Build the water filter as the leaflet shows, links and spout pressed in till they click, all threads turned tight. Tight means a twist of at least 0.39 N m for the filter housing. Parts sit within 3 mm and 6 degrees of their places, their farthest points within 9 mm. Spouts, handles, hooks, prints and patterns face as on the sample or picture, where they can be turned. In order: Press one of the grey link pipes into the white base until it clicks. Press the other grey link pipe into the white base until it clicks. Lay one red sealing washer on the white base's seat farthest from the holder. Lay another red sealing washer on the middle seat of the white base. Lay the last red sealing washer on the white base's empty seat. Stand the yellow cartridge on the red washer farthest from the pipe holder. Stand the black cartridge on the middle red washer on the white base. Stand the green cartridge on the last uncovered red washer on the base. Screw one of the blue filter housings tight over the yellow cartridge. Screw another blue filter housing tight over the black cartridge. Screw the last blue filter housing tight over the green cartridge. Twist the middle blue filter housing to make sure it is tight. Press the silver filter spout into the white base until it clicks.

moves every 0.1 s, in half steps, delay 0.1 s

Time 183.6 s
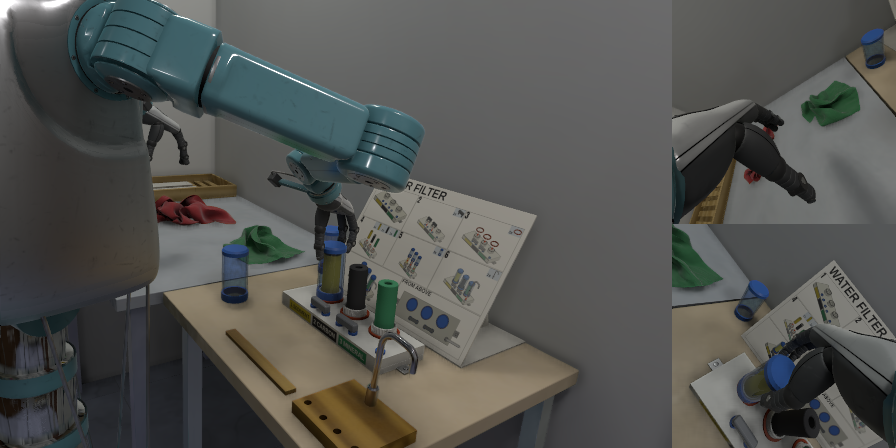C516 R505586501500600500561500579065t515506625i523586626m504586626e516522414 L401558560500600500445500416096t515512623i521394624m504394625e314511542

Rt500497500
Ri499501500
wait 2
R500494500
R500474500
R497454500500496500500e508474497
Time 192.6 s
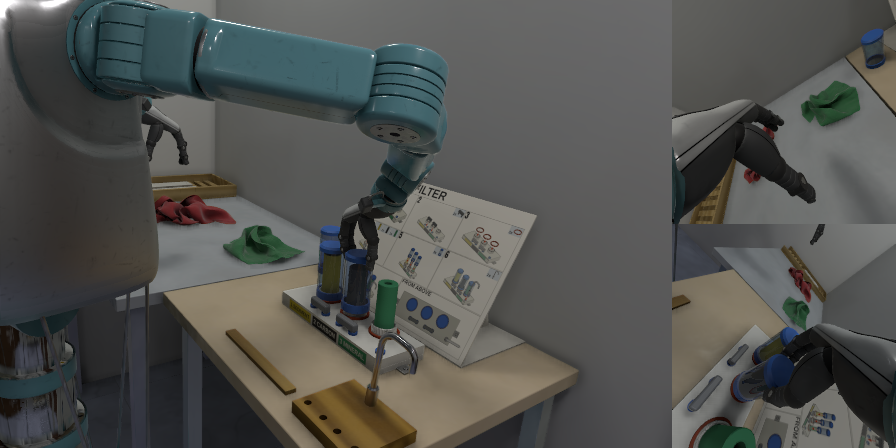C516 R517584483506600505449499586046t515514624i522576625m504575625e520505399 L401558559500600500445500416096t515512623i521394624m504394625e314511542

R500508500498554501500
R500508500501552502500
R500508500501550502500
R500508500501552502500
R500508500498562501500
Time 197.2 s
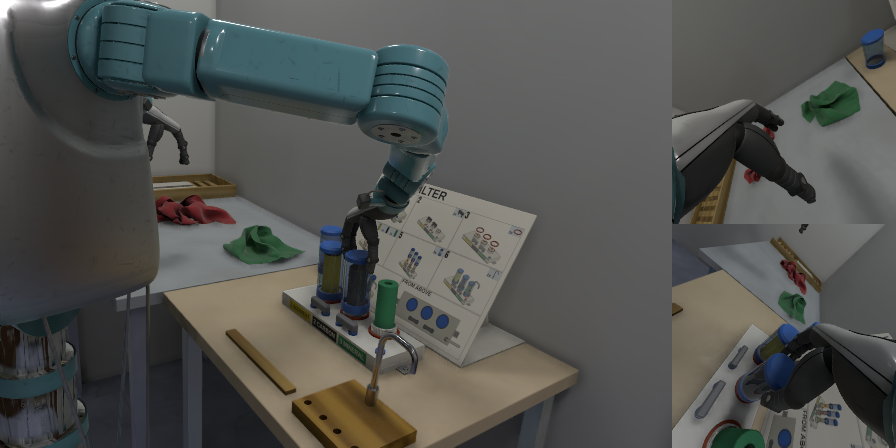C516 R518584483500600500447500585062t515508624i521585625m504585625e520506401 L401558560500600500445500416096t515512623i521394624m504394625e314511542

R500502500500386500500
R500500500500382500500
R500500500499382498500
R502500499499380498500e469504611
R502500499500380497500
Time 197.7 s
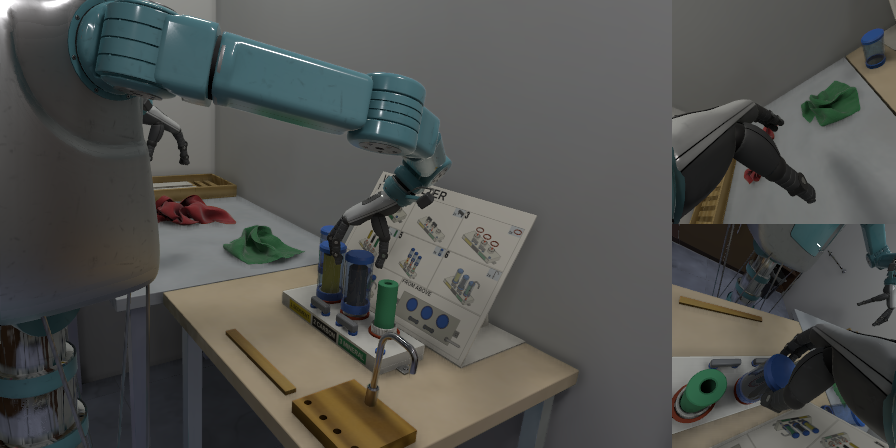C516 R517584483499600501400499501062t515508624i521585625m504585625e517512426 L402558560500600500445500416096t515512623i521394624m504394625e314511542

R504500499499380496500e469486579
R504500499499390496500
R504498499498408497500
R504500499498436497500
R503500500499468498500
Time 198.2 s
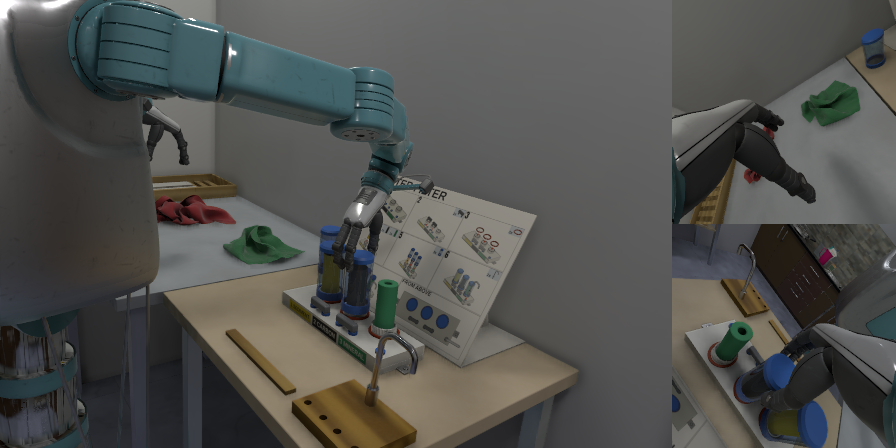C516 R517584483499600500446500416062t515508624i521585625m504585625e510511444 L401558560500600500445500416096t515512623i521394624m504394625e314511542

hold
hold
R502500499t500503500i500497500m501498500
R502500499502500499500t500506500i500495500m501495500
Ri500495500
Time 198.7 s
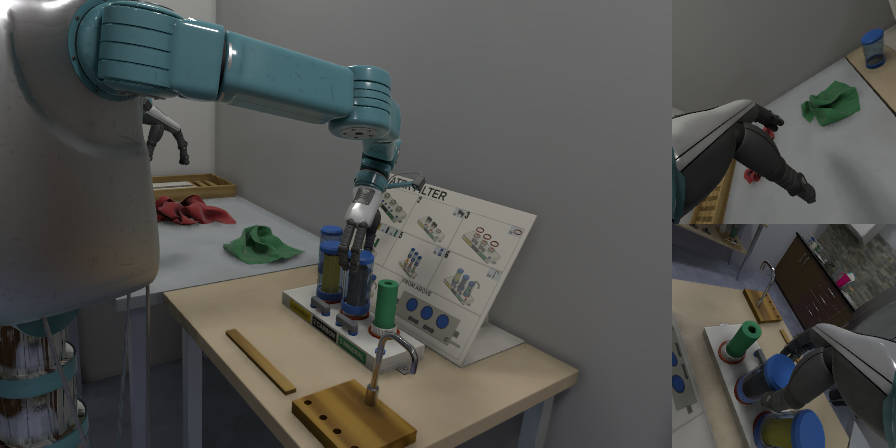C516 R518584483500600500458500409061t515509624i521584625m504585625e510510445 L401558560500600500445500416096t515512623i521394624m504394625e314511542

R500500500500504500500t500505500i500495500m500495500
R500500500500522500500t500499500i500495500m500496500
R499502498500546500500i500495500m500496500e504502492
R499502498500578500500i500501500m500496500
R498500501500606500500t501508500i500496500m500499500
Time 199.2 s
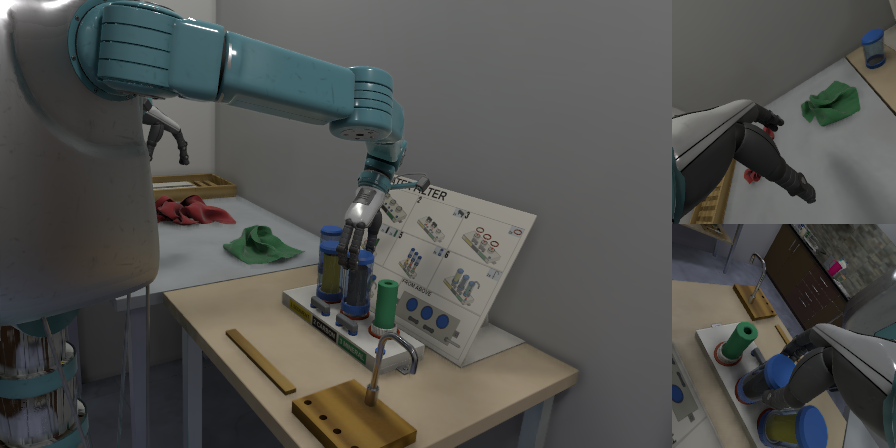C516 R518584482500600500444500417052t515511624i521577625m504578625e511510444 L401558560500600500445500416096t515512623i521394624m504394625e314511542

R498500501500618500500t502524497i499486498m500494499e529504433
R500500500500618500500t503538490i499476494m500489497
R500500500503618500500t504540488i499474492m500487496
R500500500503620500500t504541488i499471492m500485496e527488387
R500500500501620502500
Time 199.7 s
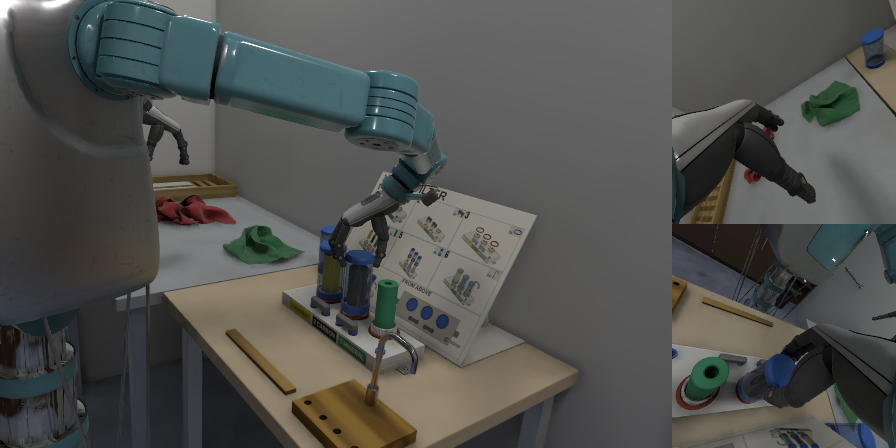C516 R518584483501600500400501506047t514515624i521577625m504577625e518511425 L401558560500600500445500416096t515512623i521394624m504394625e314511542

R501500502501616502500
R501500502503602500500t505540487
R501500502502586499500e500474437
R503500500502576499500
R501500502502566499500e499472473
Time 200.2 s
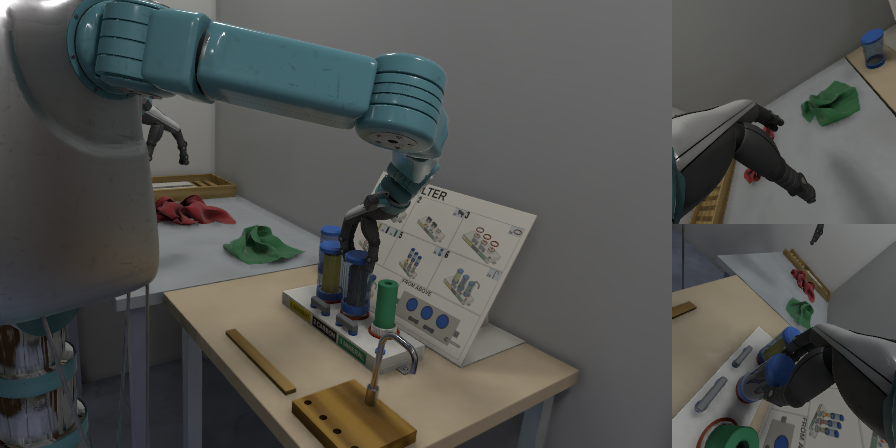C516 R517585483500600499449501586046t515515624i521577625m504577625e520506401 L401558559500600500445500416096t515512623i521394624m504394625e314511542

R500500500500556500500
R500500500501550502500e501478494
R500500500501550502500
R500500500500552500500
R500500500500558500500
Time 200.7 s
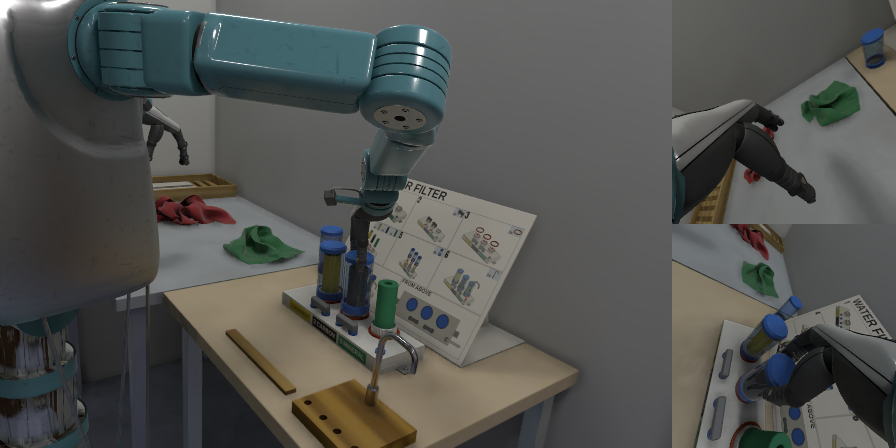C516 R518585483500600500500500600046t515515624i521577625m504577625e520501397 L401559560500600500445500416096t515512623i521394624m504394625e314511542

R500500500500566500500
R503500500500570500500
R503500500502582499500
R503500500502602499500e504520555
R503500500501616502500
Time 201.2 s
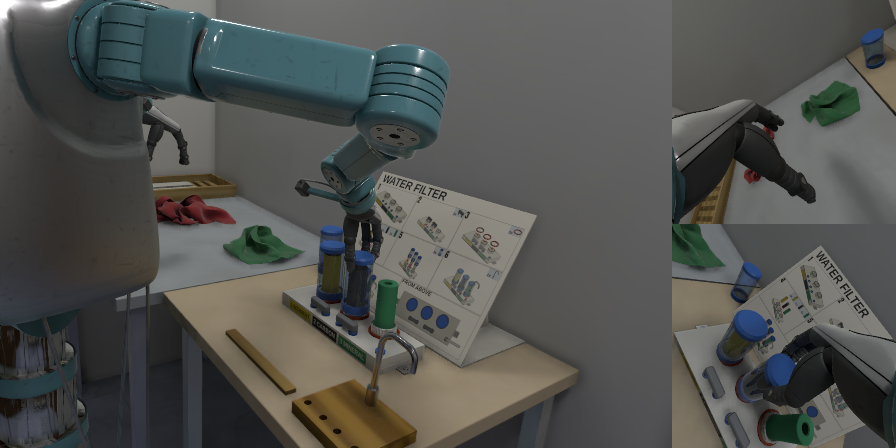C516 R518585483500600500557500582046t515515624i521577625m504577625e520506398 L401558560500600500445500416096t515512623i521394624m504394625e314511542

R503500500500620500500t502540488
R503500500500620500500e488530600
R503500498500620500500
R502500496499608498500
R500500497499588498500e482520562
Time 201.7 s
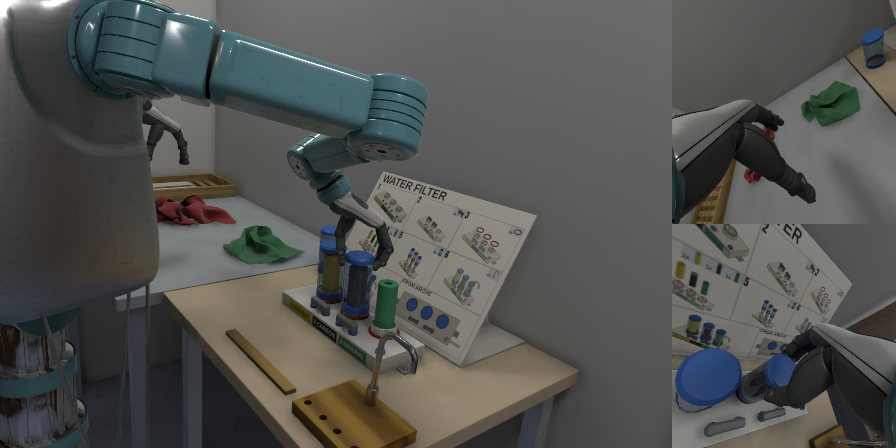C516 R518585483500600501599501488047t513514624i521576625m504576625e518514421 L401558560500600500445500416096t515512623i521394624m504394625e314511542

R500500497499558498500
R500500497498526501500
Rt504534491i499477494m501489497
Rt504532492i499479495
Rt504534492i499477494
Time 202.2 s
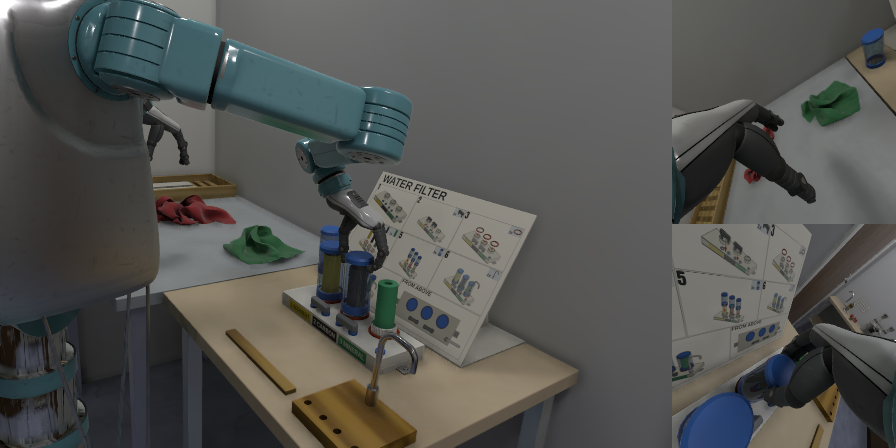C516 R518585483500600500584500446047t514514624i521576625m504576625e515517430 L401558560500600500445500416096t515512623i521394624m504394625e314511542

Rt501517498i500489498m500494499
Rt499500500i500500501m499500500
Rt499500500i500501500m500501500
Rt499499500i500502500m500502500
Rt500499500i500502500m500502500
Rt500498500i500503500m500503500
R500500500t500493499i500508500m500509500
Rt501495499i500506499m500507500
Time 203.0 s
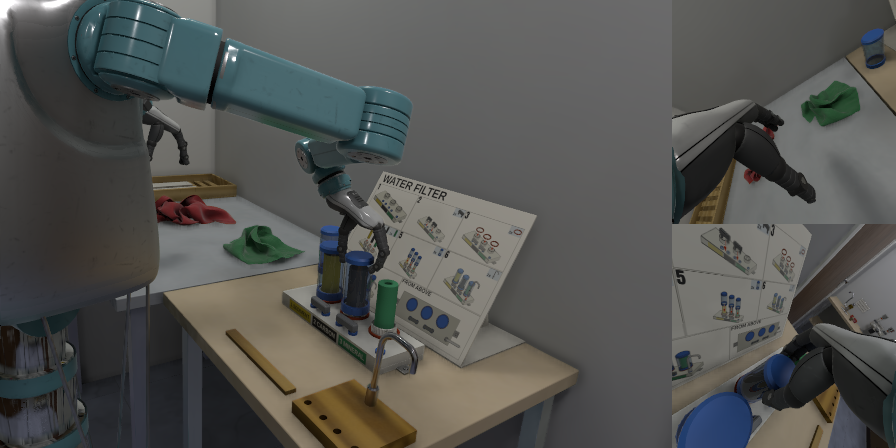C516 R518585483500600500584500446054t514510625i522580626m504579625e515517430 L401558560500600500445500416096t515512623i521394624m504394625e314511542

Rt501498500m500504500
Rt501502500
R500500500502492499500
R500500500502482499500
R501500502500454500500
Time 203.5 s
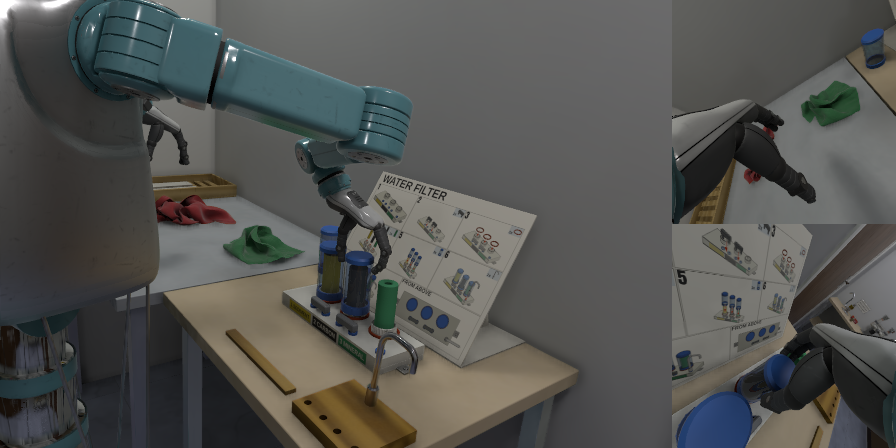C516 R518585483500600500585500448063t515507624i522585625m504585625e515517429 L401558560500600500445500416096t515512623i521394624m504394625e314511542

R501500502500418500500
R500500500500396500500e522468426
R497500500500388500500
R497500500500388500500
R497500500500388500500
